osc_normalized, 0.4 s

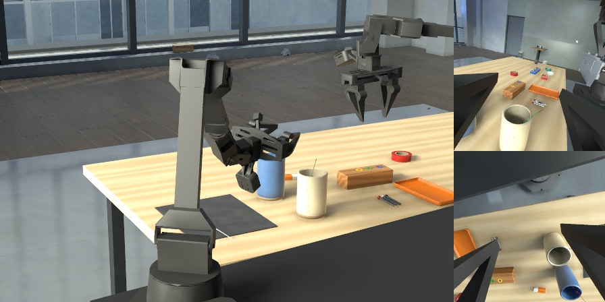R 263 -125 289, -4 -3 -100, 0 100 -3, 66. L 377 36 240, 26 -96 1, -96 -27 -9, 66. Camera -997 1026 715, 82 -50 -29, -52 -86 0

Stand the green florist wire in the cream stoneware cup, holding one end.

done
